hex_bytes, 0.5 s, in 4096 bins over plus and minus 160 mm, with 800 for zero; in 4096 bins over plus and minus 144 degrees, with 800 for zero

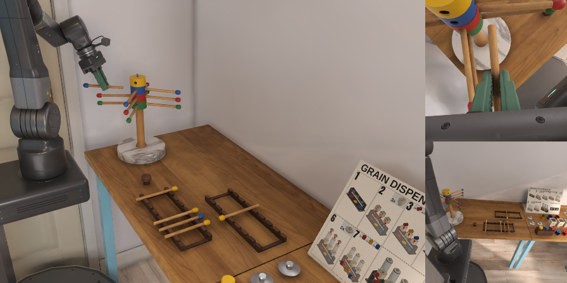R -381 508 1480, 40 91 -5, -13 0 -99, 9. Camera 800, 1 44 90, 100 -2 0

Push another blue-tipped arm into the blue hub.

7EC58F8BB7F57FC819FFF
